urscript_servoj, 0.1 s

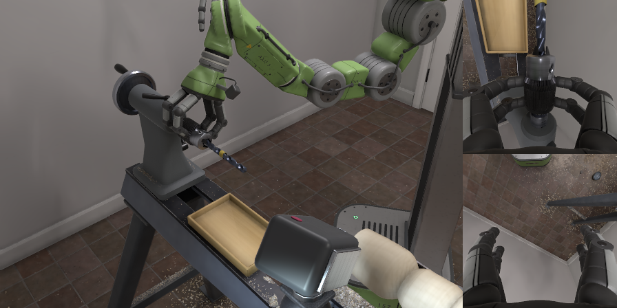R joints -26 106 -10 15 123 144 59, 645 78 1153, 0 0 -100, 0 100 0, 126, tips 18 -74 147, 18 74 147, -18 74 147, -18 -74 147. L joints 43 37 50 52 119 134 -42, 514 665 1114, 25 49 -84, 47 69 54, 38, tips 18 27 131, 18 -27 129, -18 -27 129, -18 27 130. Torso joints 648. Camera 169 1418 1649, 26 -77 -58, -96 -29 -4
servoj([-0.4515, 1.8465, -0.1819, 0.2691, 2.1526, 2.5065, 1.0332]) # right
rq_move(0) # right
set_thumb([0.018, -0.074, 0.147]) # right
set_index([0.018, 0.074, 0.147]) # right
set_middle([-0.018, 0.074, 0.147]) # right
set_ring([-0.018, -0.074, 0.147]) # right
servoj([0.7499, 0.6411, 0.8678, 0.8989, 2.0790, 2.3421, -0.7350]) # left
rq_move(177) # left
set_thumb([0.018, 0.027, 0.131]) # left
set_index([0.018, -0.027, 0.129]) # left
set_middle([-0.018, -0.027, 0.129]) # left
set_ring([-0.018, 0.027, 0.130]) # left
set_torso([0.648])

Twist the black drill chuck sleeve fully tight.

servoj([-0.4511, 1.8477, -0.1654, 0.2405, 2.1707, 2.4832, 1.0509]) # right
servoj([0.7351, 0.4942, 0.8533, 1.1285, 2.1568, 2.1637, -0.6197]) # left
rq_move(207) # left
set_thumb([0.018, 0.012, 0.123]) # left
set_index([0.018, -0.005, 0.119]) # left
set_middle([-0.018, -0.005, 0.119]) # left
set_ring([-0.018, 0.004, 0.118]) # left
